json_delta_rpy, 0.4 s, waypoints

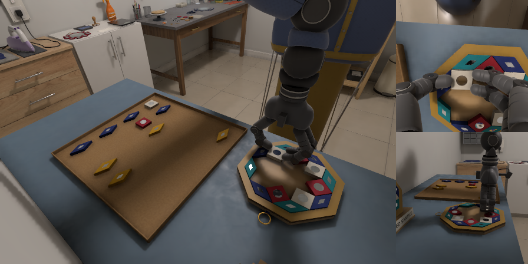R 637 -40 25, 1 0 -100, 18 98 0, 33, tips 0 -29 159, 15 27 160, -15 27 160. Camera 1103 -26 461, -67 -38 -64, -46 89 -5

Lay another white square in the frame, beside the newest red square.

{"arm": {"position": {"x": -0.2, "y": -0.2, "z": 0.1}, "rotation": {"roll": -0.4, "pitch": 0.3, "yaw": 0.5}, "grip": 0.25, "thumb": {"thumb_x": 0.0, "thumb_y": -2.6, "thumb_z": 0.0}, "index": {"index_x": 0.0, "index_y": 2.5, "index_z": 0.0}, "middle": {"middle_x": 0.0, "middle_y": 2.5, "middle_z": -0.1}}}
